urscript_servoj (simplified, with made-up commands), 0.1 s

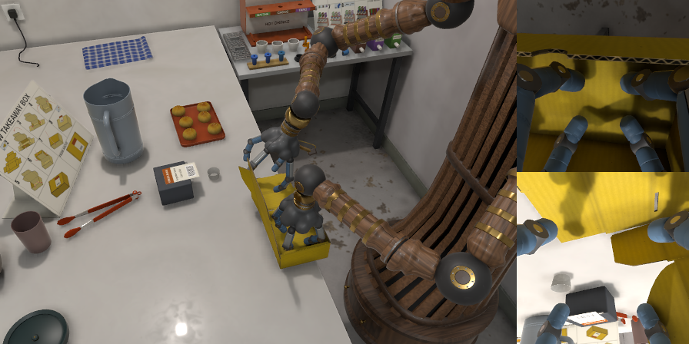R joints 58 60 -104 121 32 -84 35, 654 -186 852, 46 -2 -89, 76 52 39, 130, tips 0 -75 179, 74 0 179, 0 75 179, -74 0 179. L joints 39 52 -94 102 55 -86 20, 605 31 774, 3 -15 -99, -72 68 -12, 58, tips 0 39 177, 40 0 178, 0 -39 179, -41 2 178. Torso joints 347. Base. Camera 919 797 1836, -18 -70 -69, -97 25 0
right: servoj([1.0055, 1.0505, -1.8126, 2.1097, 0.5583, -1.4637, 0.6113])
right: rq_move(85)
right: set_thumb([0.000, -0.075, 0.179])
right: set_index([0.074, 0.000, 0.179])
right: set_middle([0.000, 0.075, 0.179])
right: set_ring([-0.074, 0.000, 0.179])
left: servoj([0.6784, 0.9118, -1.6409, 1.7858, 0.9533, -1.4981, 0.3431])
left: rq_move(179)
left: set_thumb([0.000, 0.039, 0.177])
left: set_index([0.040, 0.000, 0.178])
left: set_middle([0.000, -0.039, 0.179])
left: set_ring([-0.041, 0.002, 0.178])
set_torso([0.347])
set_base([0.000, 0.000, 0.0000])

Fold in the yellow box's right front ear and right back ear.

right: servoj([0.9997, 1.0516, -1.8076, 2.1017, 0.5570, -1.4607, 0.6082])
right: rq_move(73)
right: set_thumb([0.000, -0.075, 0.178])
right: set_index([0.076, 0.000, 0.178])
right: set_middle([-0.001, 0.083, 0.179])
right: set_ring([-0.076, 0.000, 0.178])
left: servoj([0.7016, 0.8918, -1.6594, 1.7794, 0.9404, -1.4622, 0.3206])
left: rq_move(165)
left: set_thumb([0.000, 0.045, 0.180])
left: set_index([0.037, 0.000, 0.177])
left: set_middle([0.000, -0.036, 0.178])
left: set_ring([-0.040, -0.001, 0.178])
set_torso([0.346])
set_base([0.000, 0.000, 0.0001])
